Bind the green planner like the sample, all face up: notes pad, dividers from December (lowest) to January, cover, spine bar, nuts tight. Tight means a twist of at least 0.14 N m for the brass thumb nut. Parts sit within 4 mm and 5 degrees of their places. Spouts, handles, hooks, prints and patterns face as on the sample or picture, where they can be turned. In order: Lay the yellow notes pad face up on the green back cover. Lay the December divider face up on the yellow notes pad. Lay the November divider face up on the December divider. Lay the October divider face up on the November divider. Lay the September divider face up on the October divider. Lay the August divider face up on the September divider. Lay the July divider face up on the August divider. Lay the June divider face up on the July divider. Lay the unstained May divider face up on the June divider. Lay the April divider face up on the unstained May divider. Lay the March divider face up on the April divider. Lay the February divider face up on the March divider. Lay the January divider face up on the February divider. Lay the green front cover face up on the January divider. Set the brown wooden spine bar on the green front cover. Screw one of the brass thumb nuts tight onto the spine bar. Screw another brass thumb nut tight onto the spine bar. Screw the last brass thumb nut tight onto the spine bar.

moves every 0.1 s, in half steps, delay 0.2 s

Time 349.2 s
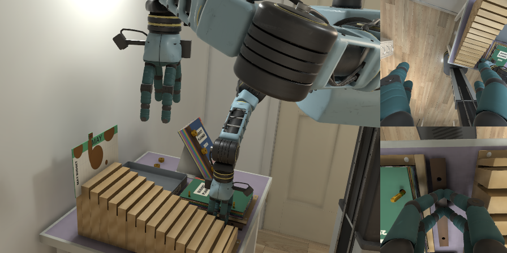C519 R532660496500600500463500407000t519496630i519506631m481506630r481496630e558572559 L489550420500600500511500599112t519566631i519434631m481434631r481566631e527514356

R541502484t500510495i500483491m500484491r500516491
R541502484t500503499i500493497m500494497r500506497
R543502483t500500499i500497498m500498498r500502498
R543502485t500500499
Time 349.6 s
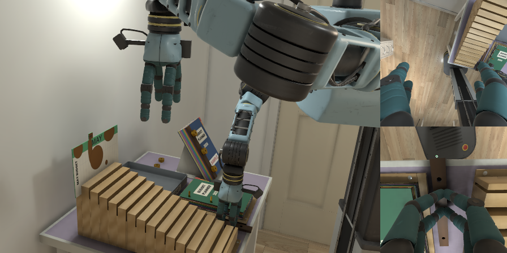C519 R538660493500600500463500407000t519496630i519506631m481506630r481496630e560573559 L489550420500600500511500599112t519566631i519434631m481434631r481566631e527514356

R542502486t500509495i500484491m500484492r500515492
R540500486t500518489i500472481m500472482r500527482
R530500489t500522487i500467476m500467477r500532477
R521502493t500521488i500469478m500469479r500530478
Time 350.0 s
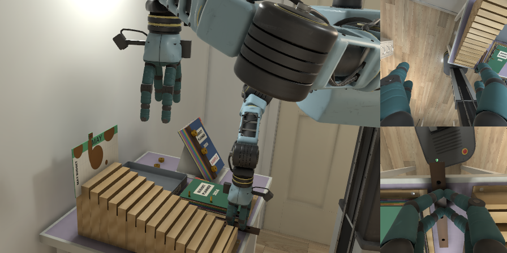C519 R545660490500600500463500407000t519494630i519506630m481507630r481496630e563575558 L489550420500600500511500599112t519566631i519434631m481434631r481566631e527514356

R513502495t500521488i500468477m500468478r500531477
Ri500469478m500469479r500531478
Rt500517491i500473483m500474484r500527483
Rt500514493i500476487m500477487r500522487
